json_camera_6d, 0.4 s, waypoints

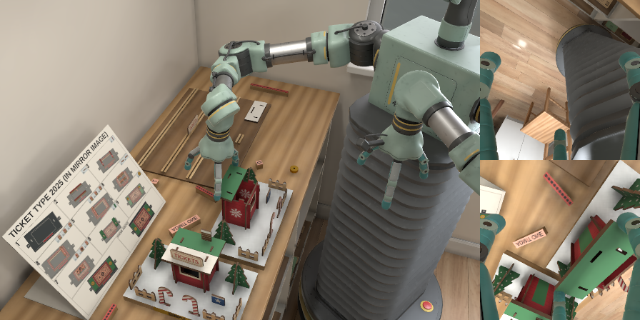R -74 41 1288, -11 71 70, 93 31 -17, 142, tips 0 -77 147, 69 39 146, -70 39 146. L 344 42 1053, 0 74 67, -65 -51 56, 142, tips 0 82 147, 71 -41 147, -71 -41 147. Base. Camera 1053, 0 -74 -67
{"right": {"position": [-0.074, 0.041, 1.288], "rotation": [0.338, -0.632, 0.697, 0.934, 0.315, -0.167], "gripper": 0.142, "thumb": [0.000, -0.077, 0.147], "index": [0.069, 0.039, 0.146], "middle": [-0.070, 0.039, 0.146]}, "left": {"position": [0.344, 0.042, 1.053], "rotation": [-0.761, 0.434, -0.483, -0.649, -0.510, 0.564], "gripper": 0.142, "thumb": [0.000, 0.082, 0.147], "index": [0.071, -0.041, 0.147], "middle": [-0.071, -0.041, 0.147]}, "base": [0.000, 0.000, 0.000]}

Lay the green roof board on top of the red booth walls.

{"right": {"position": [-0.075, 0.043, 1.290], "rotation": [0.337, -0.633, 0.696, 0.935, 0.314, -0.167], "gripper": 0.127, "thumb": [0.000, -0.077, 0.147], "index": [0.050, 0.037, 0.150], "middle": [-0.049, 0.036, 0.151]}, "left": {"position": [0.344, 0.043, 1.053], "rotation": [-0.761, 0.435, -0.482, -0.649, -0.510, 0.564], "gripper": 0.142, "thumb": [0.000, 0.082, 0.147], "index": [0.071, -0.041, 0.147], "middle": [-0.071, -0.041, 0.147]}, "base": [0.000, 0.000, 0.000]}
